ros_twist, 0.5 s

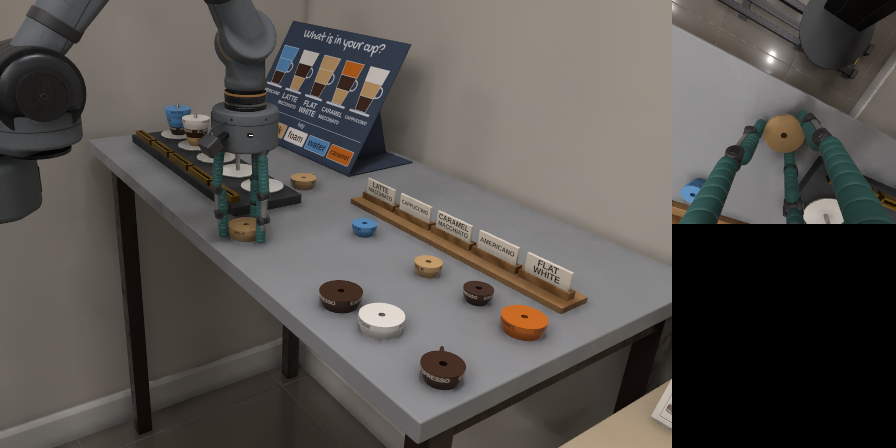R 445 -124 16, 0 0 -100, -93 36 0, 57. Base. Camera -17 -987 444, 55 74 -39, 81 -58 5

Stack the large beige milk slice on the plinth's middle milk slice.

twist: {linear: {x: 0.001, y: 0.000, z: 0.034}, angular: {x: 0.00, y: 0.00, z: 0.00}}
gripper: {position: 0.048}
cmd_vel: {linear: {x: 0.000, y: 0.000}, angular: {z: 0.000}}
